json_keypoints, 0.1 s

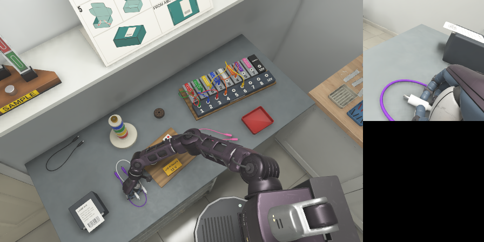R 530 -205 -1, -19 32 -93, 85 52 0, 2, tips 15 26 90, 16 46 91, 6 37 59, -8 34 53, -17 33 48. Base. Camera 316 24 1261, -2 -42 -91, -100 9 -2
{"arm": {"points": [553.1, -243.2, 109.9, 520.2, -210.7, -1.4, 539.3, -199.0, -1.4], "thumb": [15.0, 26.3, 89.7], "index": [16.0, 45.6, 91.0], "middle": [5.6, 37.0, 59.5], "ring": [-8.3, 34.0, 52.9], "little": [-17.4, 32.6, 47.8]}, "base": [0.0, 0.0, 0.000]}

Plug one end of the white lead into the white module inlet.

{"arm": {"points": [553.4, -242.9, 110.6, 521.4, -209.8, -0.7, 538.5, -199.4, -0.7], "thumb": [15.5, 31.2, 87.3], "index": [16.8, 38.2, 88.0], "middle": [5.6, 37.0, 56.8], "ring": [-8.2, 34.0, 51.0], "little": [-16.6, 32.7, 46.4]}, "base": [-0.3, 0.1, 0.000]}
